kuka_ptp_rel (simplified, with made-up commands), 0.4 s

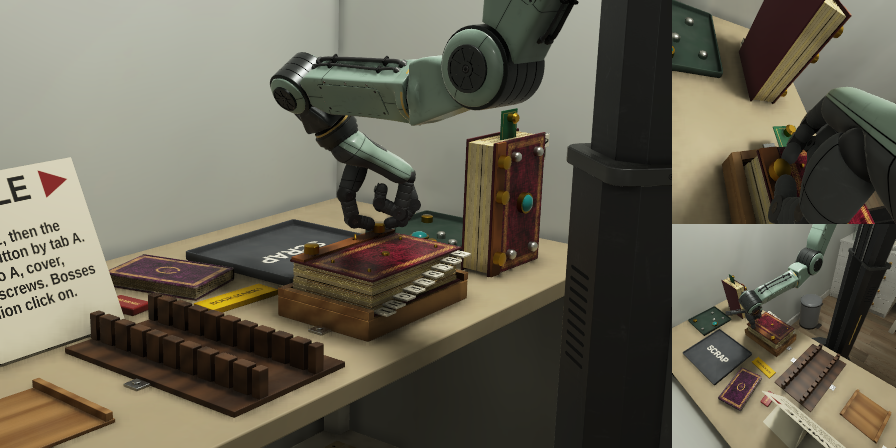R joints -34 22 65 -31 -108 122, 528 172 90, 0 -1 -100, -3 -100 1, 5, tips 19 39 128, 24 72 130, 8 54 76, -13 52 67. Torso joints 823. Base. Camera -1068 545 535, 95 -18 -26, -18 -98 1

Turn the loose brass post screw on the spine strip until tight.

PTP_REL {A1 0.93, A2 2.82, A3 -4.48, A4 3.31, A5 -2.14, A6 8.11}
GRIP(0.0)
SET_thumb({thumb_x 1.1, thumb_y 0.2, thumb_z 0.0})
